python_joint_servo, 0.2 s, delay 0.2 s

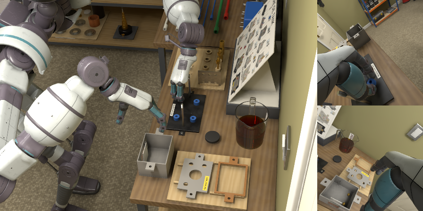R joints 78 77 -17 130 -105 92 -137, 581 -380 1118, 0 0 -100, 100 0 0, 119, tips 21 -14 152, 30 130 154, 6 130 155. L joints 124 41 -101 108 111 -50 -37, 637 -4 901, -1 1 -100, 9 100 1, 14, tips 21 -41 153, 34 -75 155, 9 -75 154. Torso joints 379. Base. Camera 934 -1412 2238, -19 69 -70, 98 20 -7
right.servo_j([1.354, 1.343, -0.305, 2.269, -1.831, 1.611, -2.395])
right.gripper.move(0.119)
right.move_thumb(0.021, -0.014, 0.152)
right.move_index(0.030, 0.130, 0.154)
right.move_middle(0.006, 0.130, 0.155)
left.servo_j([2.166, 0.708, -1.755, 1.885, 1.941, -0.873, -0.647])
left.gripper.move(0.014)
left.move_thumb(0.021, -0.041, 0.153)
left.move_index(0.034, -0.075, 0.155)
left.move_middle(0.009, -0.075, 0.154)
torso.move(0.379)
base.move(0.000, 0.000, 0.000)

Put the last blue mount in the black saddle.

right.servo_j([1.350, 1.344, -0.306, 2.269, -1.833, 1.608, -2.395])
left.servo_j([2.154, 0.708, -1.758, 1.884, 1.930, -0.864, -0.652])
left.gripper.move(0.000)
left.move_thumb(0.021, -0.051, 0.150)
left.move_index(0.033, -0.068, 0.153)
left.move_middle(0.009, -0.069, 0.152)
torso.move(0.381)
